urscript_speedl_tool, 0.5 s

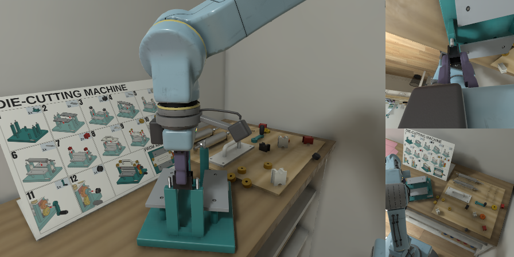R -23 185 317, -1 100 0, 11 0 99, 19. Base. Camera 336, -1 32 95, 100 3 0

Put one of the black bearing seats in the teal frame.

speedl(in_tool([0.002, -0.001, 0.016, 0.00, 0.00, 0.00]), a=5)
rq_move(210)
set_base([0.000, 0.000, 0.000])
